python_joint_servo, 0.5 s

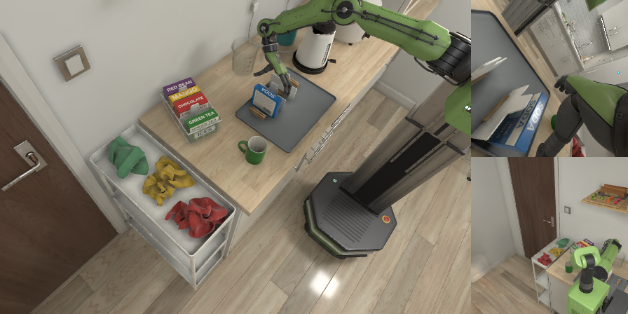R joints -62 95 44 84 4, 273 -625 149, 43 1 -90, -4 100 0, 96, tips 15 -33 110, 21 125 110, 4 126 111, -13 127 108. Torso joints 798. Base. Camera 1089 -212 1049, -44 -28 -85, -66 74 10
arm.servo_j([-1.090, 1.658, 0.765, 1.469, 0.065])
arm.gripper.move(0.096)
arm.move_thumb(0.015, -0.033, 0.110)
arm.move_index(0.021, 0.125, 0.110)
arm.move_middle(0.004, 0.126, 0.111)
arm.move_ring(-0.013, 0.127, 0.108)
torso.move(0.798)
base.move(0.000, 0.000, 0.000)

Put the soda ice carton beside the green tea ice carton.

arm.servo_j([-1.087, 1.660, 0.754, 1.484, 0.069])
torso.move(0.748)
